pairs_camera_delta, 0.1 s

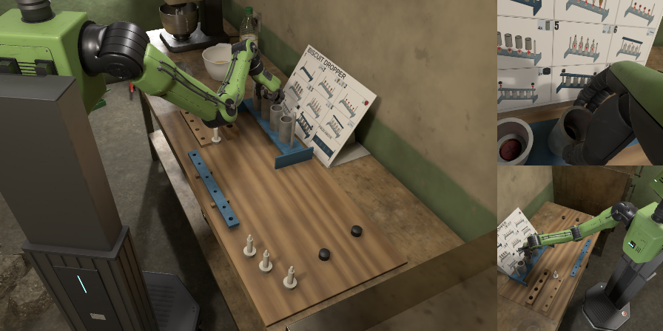R 71 -251 1505, -9 59 80, 96 26 -8, 47, tips 14 18 124, 24 79 125, 6 80 125, -10 40 63. Base. Camera 969, 0 -75 -66

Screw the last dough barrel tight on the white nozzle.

position x=-1 y=-1 z=+0 rotation rx=-6.2 ry=-14.5 rz=-22.1 grip=+6 thumb thumb_x=+1 thumb_y=-5 thumb_z=+0 index index_x=+0 index_y=+2 index_z=+0 middle middle_x=+0 middle_y=+1 middle_z=+0 ring ring_x=+0 ring_y=+0 ring_z=+2 | base forward=+0 left=+0 turn_left=+0.0
